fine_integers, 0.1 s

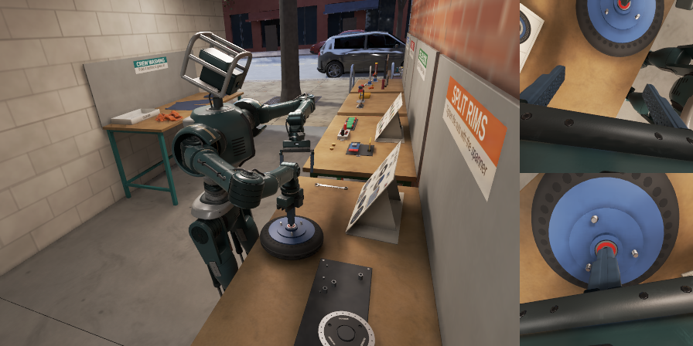R 340 -106 100, 0 0 -100, 31 95 0, 0. L 315 77 229, 9 -37 -92, -97 -22 0, 110. Base. Camera 630 -1032 749, -36 83 -41, 93 37 -8
33963,-10648,10042,4861,31031,-15,0,31486,7667,22887,22406,-17844,4440,10987,0,0,0

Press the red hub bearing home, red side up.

33962,-10647,9843,4857,31015,-28,0,31484,7668,22884,22406,-17845,4440,10987,25,15,4
